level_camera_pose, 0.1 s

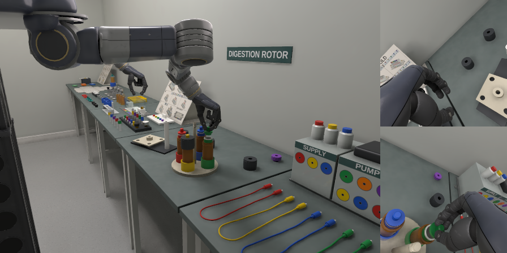R 68 287 948, 0 100 0, 99 0 13, 5, tips 14 34 125, 24 54 126, 6 55 125, -10 43 56, -22 42 51. L -267 213 1312, 0 100 0, -93 0 -36, 23, tips 15 -28 124, 24 -66 125, 6 -66 125, -10 -40 66, -22 -39 60. Base. Camera 1245, 0 29 96, 100 1 0
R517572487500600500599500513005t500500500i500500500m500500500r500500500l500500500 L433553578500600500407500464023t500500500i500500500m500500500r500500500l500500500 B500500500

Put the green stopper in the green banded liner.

R517572487500600500599500513000t501512496i498494497m500494497 Li500501500
